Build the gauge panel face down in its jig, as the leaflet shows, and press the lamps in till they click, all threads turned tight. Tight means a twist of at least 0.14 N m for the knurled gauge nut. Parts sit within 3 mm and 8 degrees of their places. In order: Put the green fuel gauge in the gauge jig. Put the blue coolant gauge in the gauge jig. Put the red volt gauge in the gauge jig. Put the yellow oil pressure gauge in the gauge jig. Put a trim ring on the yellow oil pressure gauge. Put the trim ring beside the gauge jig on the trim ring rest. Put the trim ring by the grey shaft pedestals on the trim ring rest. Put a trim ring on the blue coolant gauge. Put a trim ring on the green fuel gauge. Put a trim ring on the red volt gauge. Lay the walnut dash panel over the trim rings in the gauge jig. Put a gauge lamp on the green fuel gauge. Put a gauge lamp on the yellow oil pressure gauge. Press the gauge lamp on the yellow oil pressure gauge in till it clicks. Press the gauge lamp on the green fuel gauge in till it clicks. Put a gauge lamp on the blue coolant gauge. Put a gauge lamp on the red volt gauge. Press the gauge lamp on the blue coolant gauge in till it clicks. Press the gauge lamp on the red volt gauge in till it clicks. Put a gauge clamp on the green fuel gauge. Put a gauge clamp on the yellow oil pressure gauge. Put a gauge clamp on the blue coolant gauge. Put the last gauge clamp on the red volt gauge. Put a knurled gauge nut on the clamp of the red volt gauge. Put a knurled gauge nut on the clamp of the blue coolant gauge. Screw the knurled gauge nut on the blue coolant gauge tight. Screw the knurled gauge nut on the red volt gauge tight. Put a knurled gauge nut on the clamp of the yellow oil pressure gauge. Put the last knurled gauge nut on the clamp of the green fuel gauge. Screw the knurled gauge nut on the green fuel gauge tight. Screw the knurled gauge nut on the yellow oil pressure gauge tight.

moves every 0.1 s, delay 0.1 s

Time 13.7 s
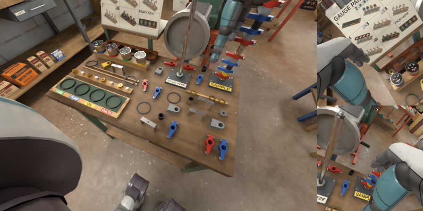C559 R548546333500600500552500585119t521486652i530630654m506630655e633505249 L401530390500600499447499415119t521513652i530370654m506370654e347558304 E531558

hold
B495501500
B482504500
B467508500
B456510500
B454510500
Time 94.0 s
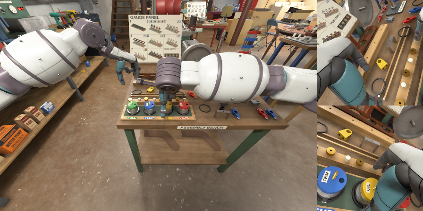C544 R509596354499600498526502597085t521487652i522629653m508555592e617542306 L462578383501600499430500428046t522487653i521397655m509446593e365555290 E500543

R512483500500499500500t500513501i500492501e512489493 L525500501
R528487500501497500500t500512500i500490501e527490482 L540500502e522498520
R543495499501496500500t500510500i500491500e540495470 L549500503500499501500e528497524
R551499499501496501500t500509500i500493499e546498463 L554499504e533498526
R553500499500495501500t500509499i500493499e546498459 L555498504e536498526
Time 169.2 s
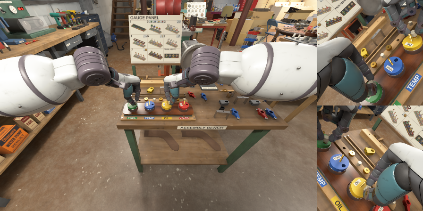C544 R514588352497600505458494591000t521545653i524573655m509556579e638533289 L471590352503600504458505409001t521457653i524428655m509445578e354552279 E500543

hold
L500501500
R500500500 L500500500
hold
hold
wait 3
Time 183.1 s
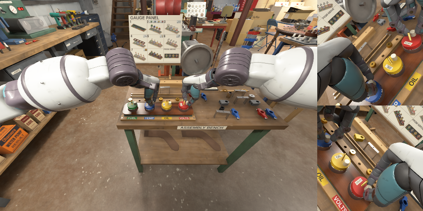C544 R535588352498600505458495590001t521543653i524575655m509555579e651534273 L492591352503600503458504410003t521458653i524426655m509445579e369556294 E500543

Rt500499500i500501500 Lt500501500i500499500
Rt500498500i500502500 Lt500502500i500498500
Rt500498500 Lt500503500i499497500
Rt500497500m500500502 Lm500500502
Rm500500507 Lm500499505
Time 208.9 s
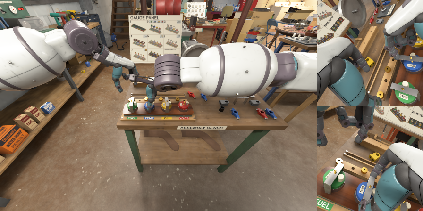C544 R489589353478597503499496600041t522516653i521599655m509555579e617531306 L462578367501600499430500429043t521486653i521399655m509446593e355545281 E500543

Rt499499500m500499507
R500498500m500500507
R502489500t499501500m500500508
R507480501500502500500m500500507e505486496
R523480503500508500500m500500506e512487491
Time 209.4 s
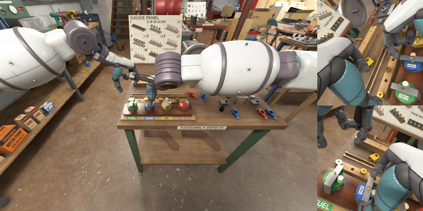C544 R489586352478597503499496600043t521514653i521601655m509555588e617530306 L462578367501600499430500429043t521486653i521399655m509446593e355545281 E500543

R540487505499515500500e521491485
R551495506499518500500e526497481
R553498507500519500500e526499480
R553501507500519499500e526502480
R553500508500519499500e523500480
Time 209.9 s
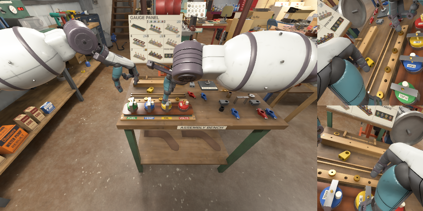C544 R514581356479597510530497595043t521515653i521601655m509555592e630526296 L462578367501600499430500429043t521486653i521399655m509446593e355545281 E500543

R553500507499520499500e523499480
R554500507499520500500e520500480
R554500507500519499500e520502480
R553501507500519499500e518502481
R553501507500520499500e516500482
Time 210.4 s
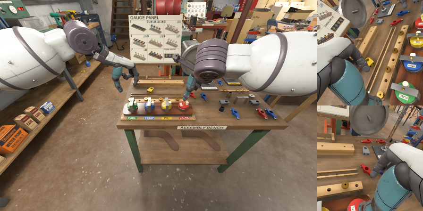C544 R540581360483597515558498581043t521515653i521601655m509555592e640526287 L462578367501600499430500429043t521486653i521399655m509446593e355544281 E500543

R553500508500520499500e514499483
R553500507499519499500e514502483
R553500507499519499500e514503483
R553500508500520500500e512501484
R553500508500520499500e510500486
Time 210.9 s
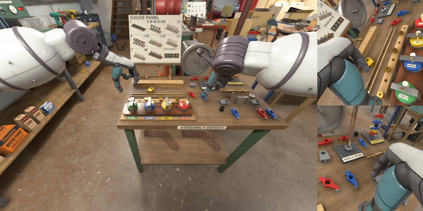C544 R568581363489598519583498556043t521515653i521601655m509555592e648528277 L462578367501600499430500429043t521486653i521399655m509446593e355545281 E500543

R553500508500519499500e509501487
R553500508500519499500e508500488
R552500508500519499500
R552499508500519499500
R550502507500519500500
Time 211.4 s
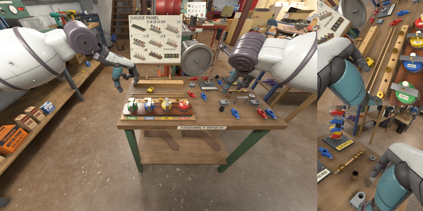C544 R596581368496598521597498525043t521515653i521601655m509555592e654528270 L462578367501600499430500429043t521486653i521399655m509446593e355545281 E500543

R547505506500518500500e503502495
R535514505500513499500e502502497
R522521504500508499500
R510523502
R503520500
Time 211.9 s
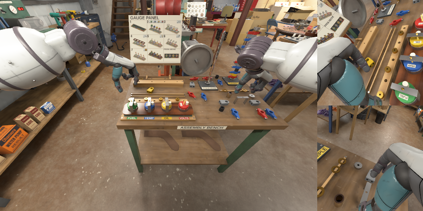C544 R615589370501598521600499501043t521515653i521601655m509555592e655531267 L462578367501600499430500429043t521486653i521399655m509446593e355545281 E500543

R500512500500500499500
R499504500
hold
hold
R500500500
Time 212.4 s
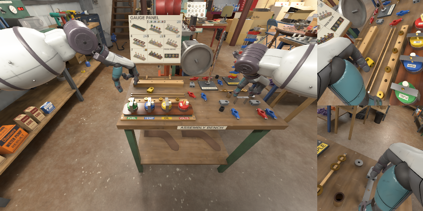C544 R615592370502598521600498501043t521515653i521601655m509555592e655532267 L462578367501600499430500429043t521486653i521399655m509446593e355545281 E500543

hold
R501503499
R502509498500501501500
R503513498500502501500
R502513499
R500510500t500503500i500497500
Rt500505500i500495500
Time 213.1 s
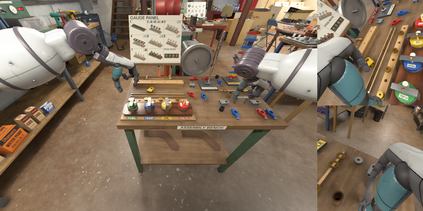C544 R616597370501598521600499499043t521515653i521601655m509555592e655535267 L462578367501600499430500429043t521486653i521399655m509446593e355545281 E500543

Ri500495500
Rt500504500i500495500
Rt500502500i500497500
Rt500507499i501492499m500500498
Rt501513498i502487498m500499496
Rt501514498i502486498
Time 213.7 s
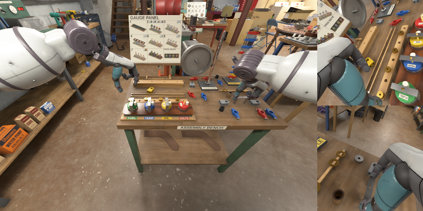C544 R616597370501598521600499499036t521519653i521596655m509555591e655535267 L462578367501600499430500429043t521486653i521399655m509446593e355545281 E500543

R500493500t501516498i502486498m500500496e500494500
R500482500m500500496
R495468499500497500500m500500496
R487459496500492500500m500500496
R474463494500486500500e502487496
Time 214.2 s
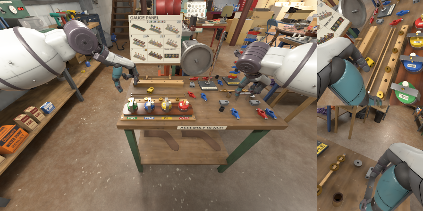C544 R614588370501598521600499502035t521519653i522595654m509554585e656532266 L462578367501600499430500429043t521486653i521399655m509446593e355545281 E500543

R460478491500479500500t502515498m500500496e502491496
R451491490500473500500e502495496
R449497489500471500500e502498496
R449499489500471500500m500501498e502500497
R448500489500472501500e501500499
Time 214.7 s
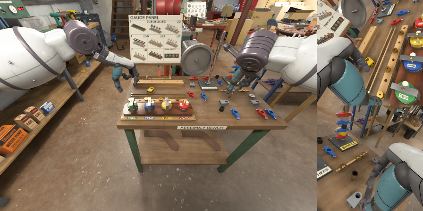C544 R592579365493598520590498543035t522520653i522595654m509554580e657528264 L462578367501600499430500429043t521486653i521399655m509446593e355545281 E500543

R447501489500472501500e501499500
R447500490500471501500e499499502
R448501490500471501500e499501503
R448500490500471501500e496500506
R448501489500471501500e496500507
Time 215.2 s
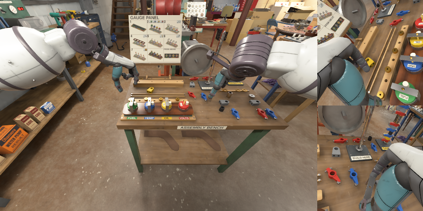C544 R564579359485598514557497582035t522520653i522595654m509555579e656527266 L462578367501600499430500429043t521486653i521399655m509446593e355544282 E500543

R447499490500471501500e494499510
R449502490500472501500e492500512
R451499492500474502500
R460501492500478502500
R472501495500484501500
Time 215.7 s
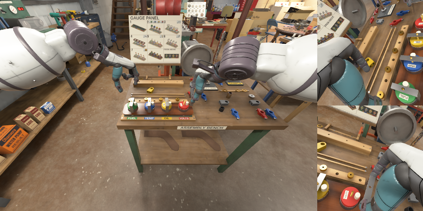C544 R536580353480598504509497600035t522520653i522595654m509555579e651527274 L462578367501600499430500429043t521486653i521399655m509446593e355545282 E500543

R484500497500491501500
R493500499
R498500500500499501500
hold
hold
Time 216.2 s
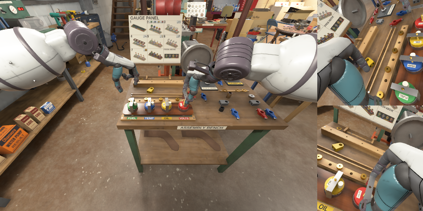C544 R532580352479598503500497600035t522520653i522595654m509555579e650528275 L462578367501600499430500429043t521486653i521399655m509446593e355545282 E500543

R500507501500500501500
R501513502
R501516501500499501500e502505498
R500514500
R500509500
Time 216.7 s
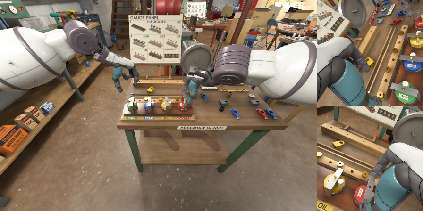C544 R532584352478597502499497600035t522520653i522595654m509555579e650529275 L462578367501600499430500429043t521486653i521399655m509446593e355544281 E500543

hold
hold
hold
R500502499500501499500
R500504499
R499506500
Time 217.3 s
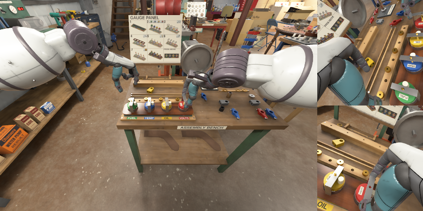C544 R532587352479598503500497600035t522520653i522595654m509555579e650530275 L462578367501600499430500429043t521486653i521399655m509446593e355545281 E500543

R500506500
R500506500
R500505500
hold
hold
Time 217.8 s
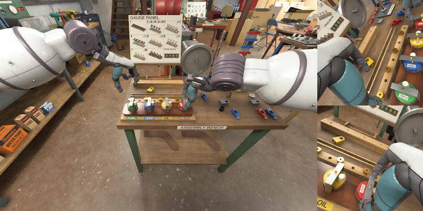C544 R532589352479598503500497600035t522520653i522595654m509555579e650532275 L462578367501600499430500429043t521486653i521399655m509446593e355545281 E500543

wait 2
Lt500503500i501495501m499500505
Lt500511501i504486501m498494526
Lt500521500i507481501m498465552
Lt500523498i510479498m501438551
Lt500516498i507487498m502439531
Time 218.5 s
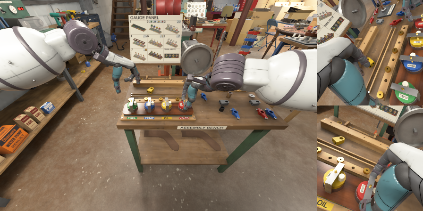C544 R532589352479598503500497600035t522520653i522595654m509555579e650532275 L462578367501600499430500429078t521502654i527381656m507427637e355545281 E500543

Li505492498m502458508
Lm501480500
Lm500491500
Lt500501500
Lm500499500
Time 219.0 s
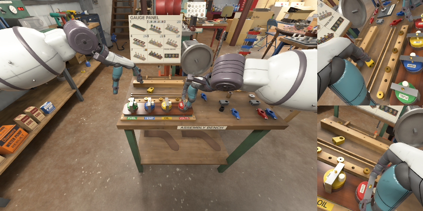C544 R532589352479598503500497600035t522520653i522595654m509555579e650532275 L462578367501600499430500429119t521514652i534370654m509370655e355545281 E500543

hold
Rt500507499i500493499
Rt499500500i500499500
Rt500499500i500501500
hold
Rt500499500i500501500
hold
Rt500496500i500503500
hold
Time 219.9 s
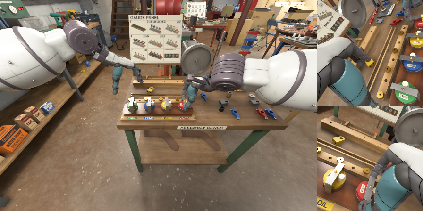C544 R532589352479598503500497600039t522517653i521598655m509555579e650532275 L462578367501600499430500429119t521514652i534370654m509370654e355545281 E500543

Rt500498500m500499503
Rm500500507
R500497500i500501500m500498509 L502500501t500492501i500506501m500504500
R500491500m500499509 L505500502t500488501i500510501m500507500
R500488500m500500506 L507500502500499500500t500487501i500511500m500510500
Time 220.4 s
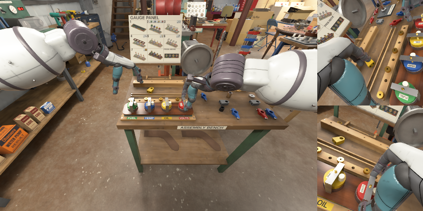C544 R532589352479598503500497600043t522514653i521601654m509554586e650532275 L462578367501600499430500429119t521512652i534372654m509371654e355545282 E500543

R500489500m500501504 L508500502t500489500i500510500m500510500
R500493499 L508500502501499500500t500490500i500510500m500511500
R500496500 L507500503t500490500i500510500m500511500
L509500503501499499500t500489500i500510500m500511500
L512500504501498499500t500489500i500510500m500510500
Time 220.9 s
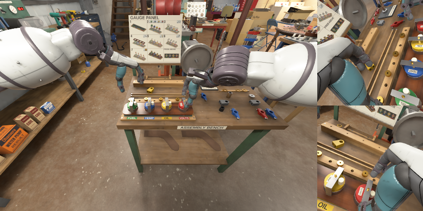C544 R532584352479598503500497600043t522514653i521601654m509554592e650530275 L466578368501600500431501428084t521493653i534390655m509388654e357545284 E500543

L514501504t500489500i500511500m500510500
L514501505501498500500t500491500i500511500m500511500
L514501505501498499500t500491500i500511500m500511500e509498509
L514501504501498499500t500492500i500511500m500511500
L512502504t500491500i500511500m500511500
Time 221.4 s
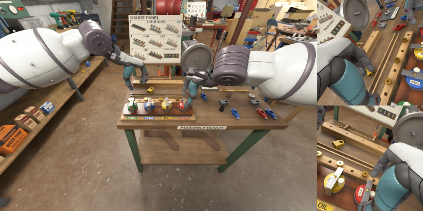C544 R532584352479598503500497600043t522514653i521601654m509554592e650530275 L474579371503600501433502425048t521476653i534409655m509406654e362545290 E500543

L510505503501499499500t500491500i500505500m500511500
L508506503t500497500i500505500m500505500
L507507502501499500500t500497500m500504500
L507506502500499500500t500500499i500501500m500501500
L507506503500499499500t501494499i500503499m500503499
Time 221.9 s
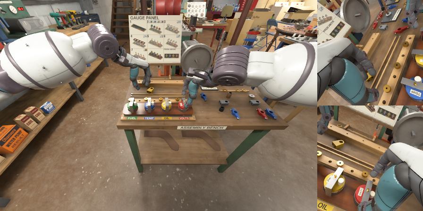C544 R532585352479598503500497600043t522514653i521601654m509554592e650530275 L478581372503600502435504424029t521468653i534419655m509418654e365547292 E500543

L506507503501499499500t500498500i500501500m500501500
L504509501t500498500i500502500m500501500
L502510500t500494499i499503499m500504499
L501509500t500501500i500499500m500501500
L502509500t500502501m500499501
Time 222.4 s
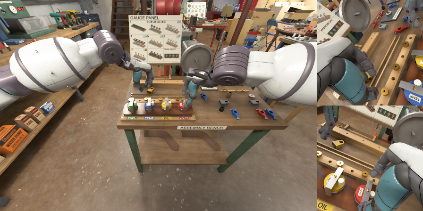C544 R532584352479598503500497600043t522514653i521601654m509554592e650530275 L481586373504600503436505424020t522462652i533422654m509422654e366550293 E500543

L502509501m500497501
L501509501
L500509500
L500510500
L500510500e499501499
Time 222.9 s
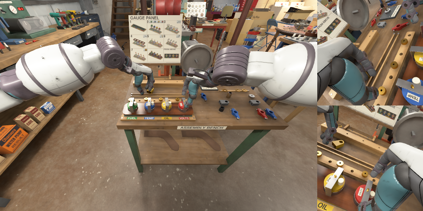C544 R532585352479598503500497600043t522514653i521601654m509554592e650530275 L482590373504600503436505424026t521465653i534420654m509419655e366552292 E500543

L500510500
L500509500
L500509500
L500507500
L500506500
